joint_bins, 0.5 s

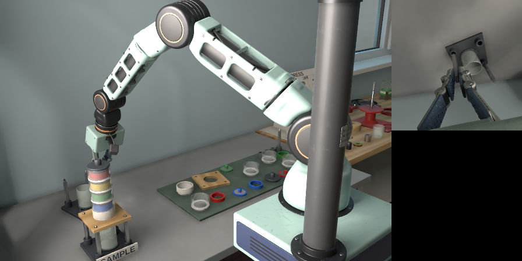R joints -26 50 -11 83 6 26 9, 680 203 900, 37 4 -93, -11 99 0, 11. Torso joints 389. Base. Camera -412 620 1436, 76 -55 -34, -60 -80 -3

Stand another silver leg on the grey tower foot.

129 131 129 127 128 125 127 15 128 128 128 128
